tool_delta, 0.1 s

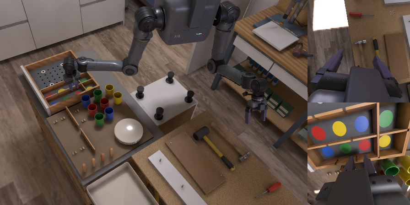R -382 1323 1139, 0 100 0, 80 0 61, 30. L 706 1137 833, 15 87 -48, -95 0 -31, 94. Camera 1443, 9 78 62, 99 -11 0

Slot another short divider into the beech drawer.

R459468501500499500500 L500500500500500500500
